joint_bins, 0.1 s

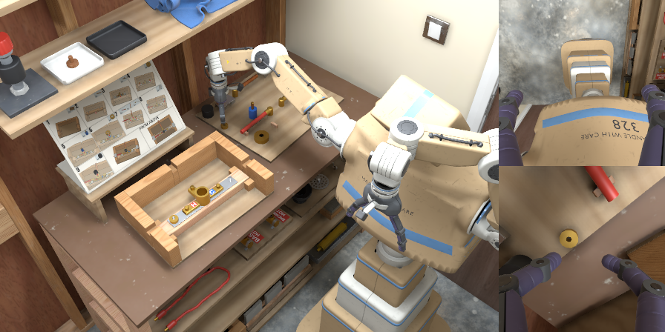R joints 16 118 -79 62 -40 51 13, 29 -778 95, 1 1 -100, 65 76 1, 44, tips 0 -31 146, 0 30 146. L joints 170 -11 -124 76 -66 86 -100, 280 44 395, 0 0 -100, 0 -100 0, 126, tips 0 75 146, 0 -74 147. Torso joints 487. Base. Camera 995 382 1446, -46 -49 -74, -70 72 -4

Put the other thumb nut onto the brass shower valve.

129 122 122 119 133 131 123 89 128 128 128 128 128 128 128 128 128 128 128 128 128 255 128 128 128 128 128 128 128 128 128 128
